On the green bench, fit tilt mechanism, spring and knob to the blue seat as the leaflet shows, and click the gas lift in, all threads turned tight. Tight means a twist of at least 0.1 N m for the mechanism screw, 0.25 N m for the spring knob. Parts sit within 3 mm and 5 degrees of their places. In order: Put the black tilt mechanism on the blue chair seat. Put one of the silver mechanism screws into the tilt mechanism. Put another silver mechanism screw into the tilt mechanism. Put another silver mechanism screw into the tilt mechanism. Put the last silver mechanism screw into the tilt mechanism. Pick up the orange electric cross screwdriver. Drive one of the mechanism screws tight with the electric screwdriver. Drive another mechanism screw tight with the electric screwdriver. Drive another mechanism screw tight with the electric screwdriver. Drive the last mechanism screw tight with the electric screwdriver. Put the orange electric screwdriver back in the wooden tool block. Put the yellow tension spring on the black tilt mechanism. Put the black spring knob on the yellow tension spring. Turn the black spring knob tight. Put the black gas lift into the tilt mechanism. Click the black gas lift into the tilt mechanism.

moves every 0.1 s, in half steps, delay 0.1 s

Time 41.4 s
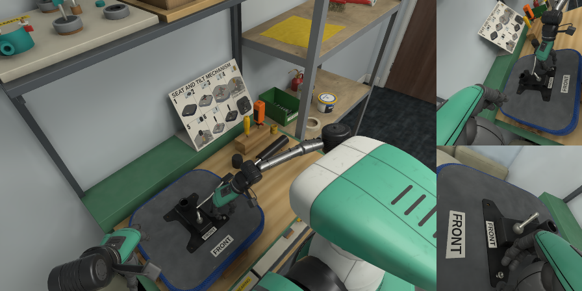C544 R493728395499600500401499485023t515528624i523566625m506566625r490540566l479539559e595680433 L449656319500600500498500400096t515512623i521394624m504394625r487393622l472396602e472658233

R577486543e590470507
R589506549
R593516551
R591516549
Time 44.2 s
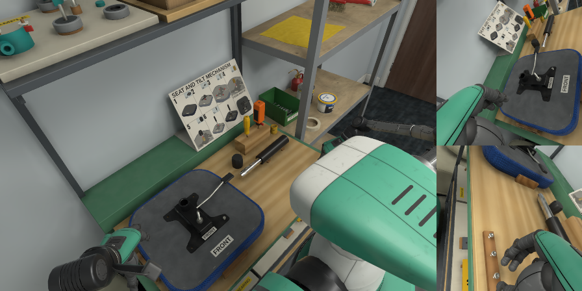C544 R608741460500600500401500485022t515528624i524565625m506565625r490540566l479539559e665658401 L449656319500600500498500400096t515512623i521394624m504394625r487393622l472396602e472658233

R498514498
R498526498
R498532498
R498530500
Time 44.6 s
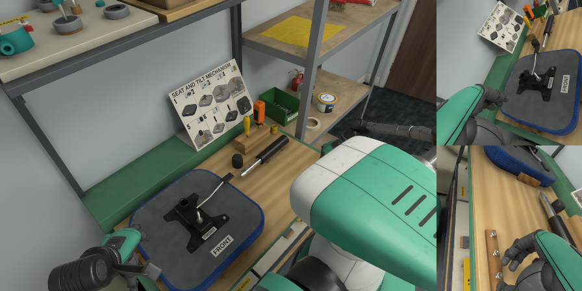C544 R608745460500600500401500485022t515528624i524565625m506565625r490540566l479539559e665658401 L449656319500600500498500400096t515512623i521394624m504394625r487393622l472396602e472658233

R500526500
R500520500
R500512498
R500506500
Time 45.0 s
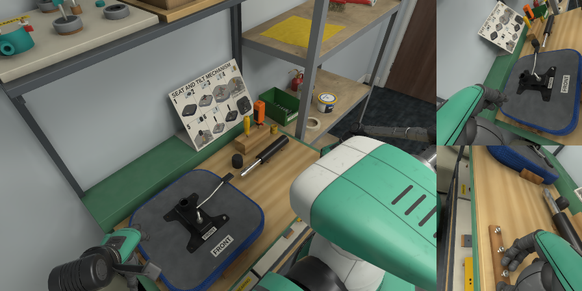C544 R608749460500600500401500485022t515528624i524565625m506565625r490540566l479539559e663659403 L449656320500600500498500400096t515512623i521394624m504394625r487393622l472396602e472658233

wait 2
R500502500i499500500
Rt500503500i499498500m500498500
Rt500505500i500496500m500495500
hold
Rt500504500i500496500m500495500
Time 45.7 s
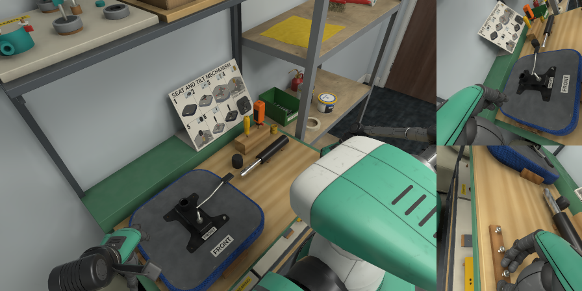C544 R608749460500600500401500485016t515532624i524563625m506562625r490540566l479539559e663659403 L449656320500600500498500400096t515512623i521394624m504394625r487393622l472396602e472658233

Rt500504500i500496500m500495500
Rt500504500i500496500m500495500
Rt500504500i500496500m500495500
Rt500504500i500495500m500495500
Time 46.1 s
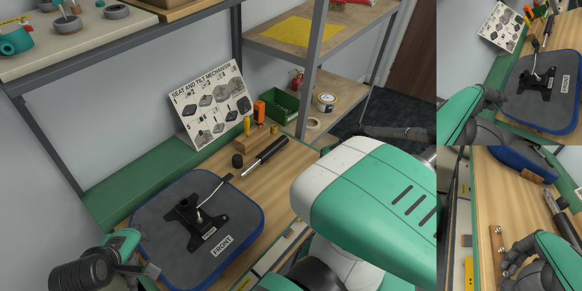C544 R608749460500600500401500485006t515536624i524558625m506557625r490540566l479539559e663659403 L449656319500600500498500400096t515512623i521394624m504394625r487393622l472396602e472658233

Rt500499500i500495500m500501500
Rt500499500i500495500m500501500
Rt500506498i499499499m500497498
Rt501512497i499499499m499494498r500500498l500500498
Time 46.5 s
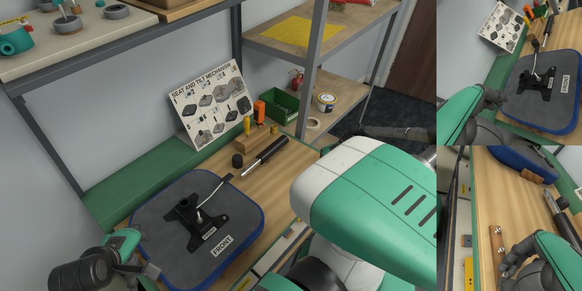C544 R608749460500600500401500485005t515535625i524554626m506556626r490540566l479539559e663659403 L449656319500600500498500400096t515512623i521394624m504394625r487393622l472396602e472658233

Rt501510497i499500499m500495498r500500497
Ri499497499l501500497
Ri499495498m500496498r500500497
Rr500500497l501501498
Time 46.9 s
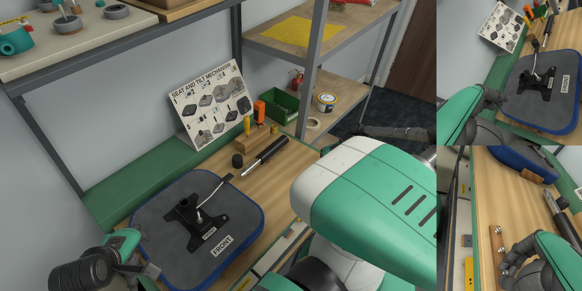C544 R608749460500600500401500485002t516538624i524556626m507555625r490540563l479539557e663659403 L449656319500600500498500400096t515512623i521394624m504394625r487393622l472396602e472658233

Rt500508498l500500498
R500498500m500496499r500500497l500500498
R498480500t499507498i499497499m500497499l500500498
R495458495t499506498r500501498l500501498e515494476
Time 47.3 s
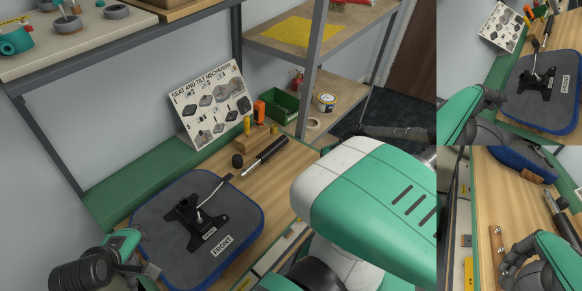C544 R608749460500600500401500485002t516538624i524555625m506554625r490540560l479540554e663659403 L449656320500600500498500400096t515512623i521394624m504394625r487393622l472396602e472658233

R472448483t499505498
R445448467i499497499m500498499r500502499
R423464453500500500500l500500501
R410480445i499498499r500501501
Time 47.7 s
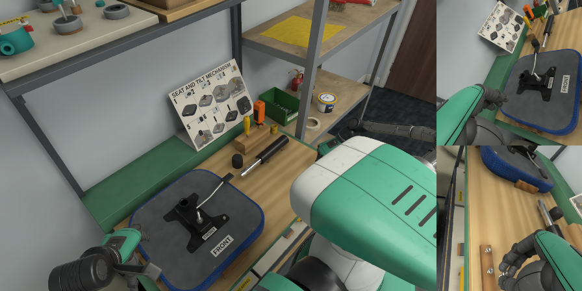C544 R600738455500600500401500485002t515538624i524555625m507555625r490541558l479541553e666658399 L449656319500600500498500400096t515512623i521394624m504394625r487393622l472396602e472658233

R406488442t500505499
R404488442
R404488440
R406488440
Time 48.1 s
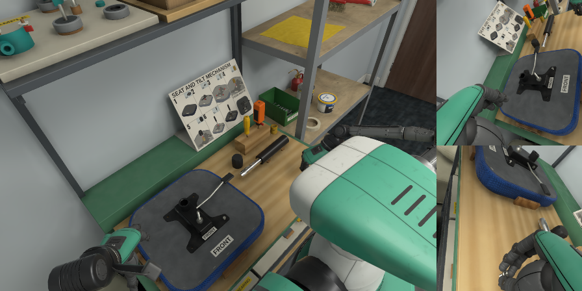C544 R580734443500600500401500485003t515537625i523556625m507555626r490542559l478540554e665656401 L449656320500600500498500400096t515512623i521394624m504394625r487393622l472396602e472658233

R406488442
R406488442
R406490442
R406488442502502500500
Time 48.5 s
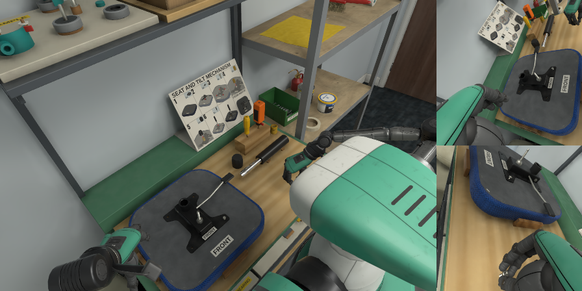C544 R560731430500600500401500484003t515537625i523556625m507555626r490542559l478540554e660658408 L449656319500600500498500400096t515512623i521394624m504394625r487393622l472396602e472658233

R404488442
R404488442
R406488442
R406488442e419534553
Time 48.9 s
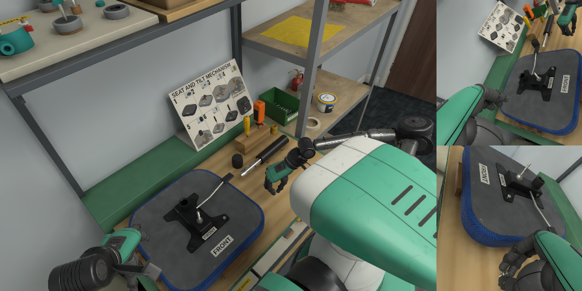C544 R540728418500600500401500485003t515537625i523556625m507555626r490542559l478540554e649666419 L449656319500600500498500400096t515512623i521394624m504394625r487393622l472396602e472658233

R406488442e403528551
R406488442
R406490440
R404488442
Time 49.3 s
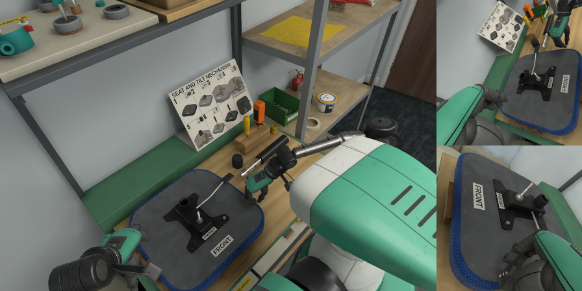C544 R520725405500600500401500485003t515537625i523556625m507555626r490542559l478540554e629673430 L449656319500600500498500400096t515512623i521394624m504394625r487393622l472396602e472658233

R404490442
R406488442
R406488440
R406488440e381502488
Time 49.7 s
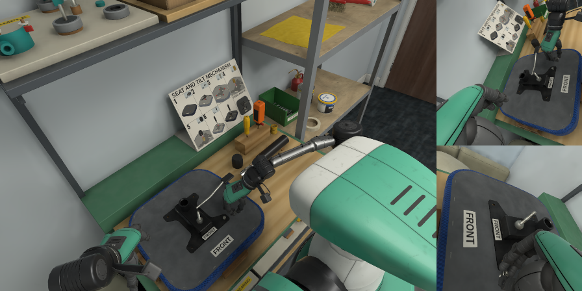C544 R500723393501600500401501485003t515537625i523556625m507555626r490542559l478540554e604679434 L449656320500600500498500400096t515512623i521394624m504394625r487393622l472396602e472658233

R406488442502500500500e386496480
R406488442e388494473
R406490440e392494463
R406490442e399492456
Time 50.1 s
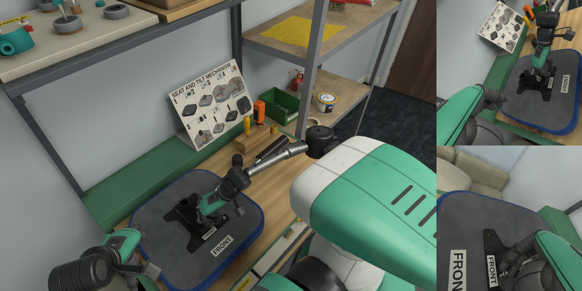C544 R481720380501600500401501485003t515537625i523556625m507555626r490542559l478540554e579679430 L449656319500600500498500400096t515512623i521394624m504394625r487393622l472396602e472658233

R406494444e407492451
R416508448e420496448
R446534465
R477554487
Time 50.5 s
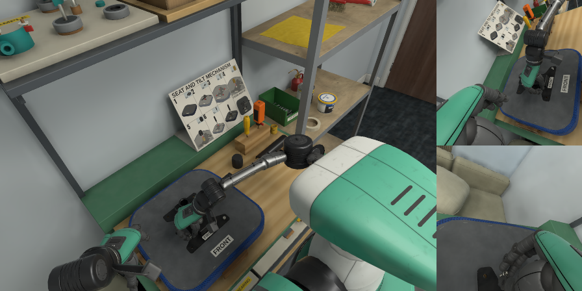C544 R462719368501600500401501485003t515537625i523556625m507555626r490542559l478540554e559678419 L449656319500600500498500400096t515512623i521394624m504394625r487393622l472396602e472658233

R498554500
R502536502
R502520502500500502500
hold
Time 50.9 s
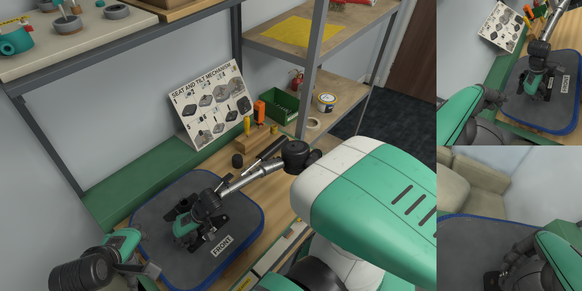C544 R461728367501600500401501485003t515537625i523556625m507555626r490542559l478540554e557682416 L449656320500600500498500400096t515512623i521394624m504394625r487393622l472396602e472658233

hold
hold
R508504499
R514508498
